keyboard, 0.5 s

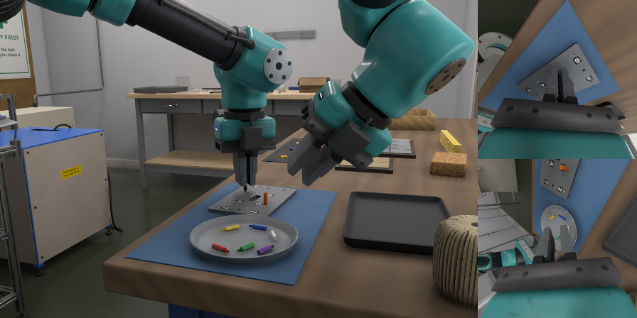R 81 128 520, -61 73 31, 79 61 11, 14. L 7 189 699, 0 100 0, 96 0 28, 5. Camera 224, 0 22 98, 100 2 0

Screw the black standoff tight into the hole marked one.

L> e57 x1
